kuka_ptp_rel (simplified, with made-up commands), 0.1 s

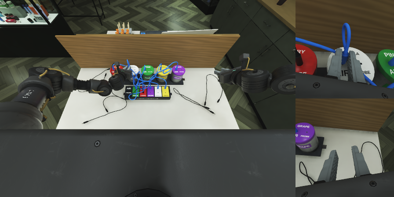R joints 84 81 -102 132 -28 -47 -85, 515 -419 269, 80 0 -60, 19 -95 25, 28. L joints 66 31 -116 96 37 -52 -106, 658 146 153, 92 -20 -33, -21 -98 0, 12. Torso joints 831. Base. Head 0 63. Camera 112 0 707, 46 0 -89, 0 -100 0

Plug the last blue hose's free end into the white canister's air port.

R: PTP_REL {A1 0.01, A2 -0.11, A3 0.00, A4 -0.13, A5 -0.05, A6 0.04, A7 0.05}
L: PTP_REL {A1 -0.15, A2 -0.12, A3 0.03, A4 -0.39, A5 -0.12, A6 0.22, A7 0.19}
L: GRIP(0.0)
